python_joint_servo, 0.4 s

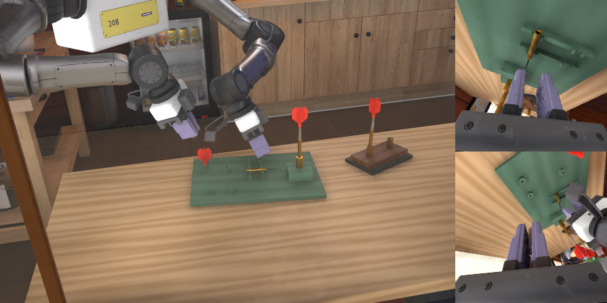R joints 71 57 -82 113 -98 63 -150, 498 -221 193, 18 37 -91, -42 86 27, 7. L joints 60 8 -84 83 -146 89 121, 553 -30 79, 42 13 -90, -68 70 -21, 19. Torso joints 610. Base. Camera 1176 -883 620, -58 67 -46, 78 63 -6
right.servo_j([1.232, 1.001, -1.424, 1.970, -1.716, 1.096, -2.611])
right.gripper.move(0.007)
left.servo_j([1.041, 0.132, -1.463, 1.447, -2.551, 1.552, 2.117])
left.gripper.move(0.019)
torso.move(0.610)
base.move(0.000, 0.000, 0.000)

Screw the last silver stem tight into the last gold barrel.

right.servo_j([1.233, 1.022, -1.414, 1.980, -1.692, 1.085, -2.744])
left.servo_j([1.062, 0.071, -1.490, 1.383, -2.529, 1.586, 2.053])
